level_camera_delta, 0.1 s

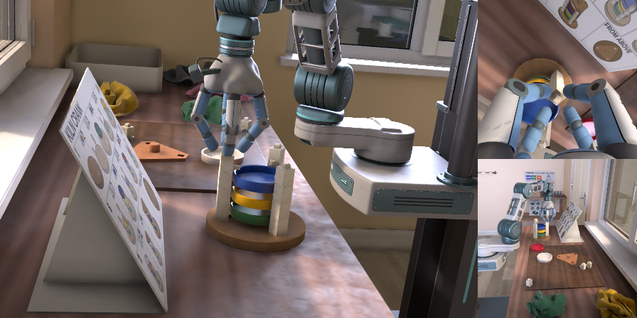R 12 341 1145, 0 100 0, -7 0 100, 33, tips 0 -25 158, 25 0 158, 0 27 158, -27 0 157. Camera 509, 3 31 95, 100 -9 0

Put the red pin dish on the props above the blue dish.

R507474526500494500519t500490500i510500500m500508499r492500501
